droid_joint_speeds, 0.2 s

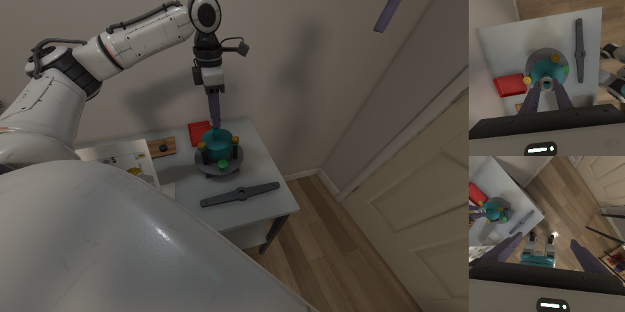R joints 147 -3 -124 45 152 -110 42, 439 -31 1335, 0 0 -100, 0 -100 0, 128. L joints 95 62 -78 99 95 -106 -2, 451 343 1063, 0 0 -100, -65 -76 0, 34. Torso joints 396. Base. Head 35 48. Camera 135 45 1363, 55 38 -74, 57 -82 0

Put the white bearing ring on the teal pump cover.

[0.00, 0.00, 0.00, 0.00, 0.00, 0.00, 0.00, 0.00, -0.06, 0.02, -0.02, 0.05, -0.03, 0.07, 0.02, 0.80, 0.000, 0.000, 0.000, 0.00, 0.00, 0.00]
